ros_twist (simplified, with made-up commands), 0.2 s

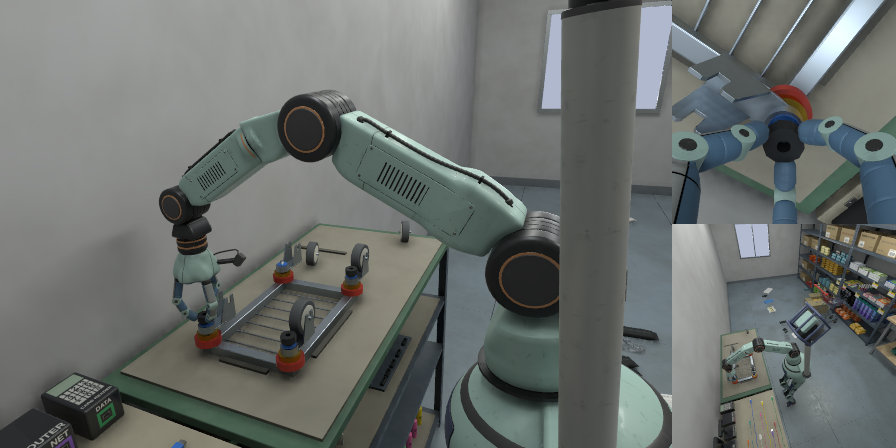R 621 -33 105, 0 0 -100, -7 100 0, 26, tips 0 -21 146, 19 10 146, -18 11 146. Base. Camera 4 633 607, 38 -86 -34, -92 -39 -4

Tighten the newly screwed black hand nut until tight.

twist: {linear: {x: -0.001, y: -0.004, z: -0.004}, angular: {x: 0.00, y: 0.00, z: -2.08}}
gripper: {position: 0.011}
thumb: {thumb_x: 0.000, thumb_y: 0.000, thumb_z: 0.000}
index: {index_x: 0.000, index_y: 0.000, index_z: 0.000}
middle: {middle_x: 0.000, middle_y: 0.000, middle_z: 0.000}
cmd_vel: {linear: {x: 0.000, y: 0.000}, angular: {z: 0.00}}
